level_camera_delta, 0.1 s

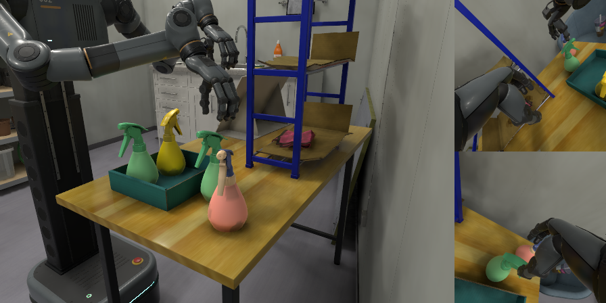R -26 170 769, -1 100 0, 73 1 -68, 64, tips 17 6 123, 27 87 124, 6 87 125, -16 87 121. L -29 88 1115, 4 100 -4, -66 6 75, 52, tips 17 -13 123, 27 -81 124, 6 -81 124, -16 -81 121. Base. Camera 413, 0 34 94, 100 1 0

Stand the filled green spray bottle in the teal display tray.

R499508500500502500495t500504500i500496500m500497500r500497500 L500500500500500500501t500500500i500501500m500500500r500500500 B500500500
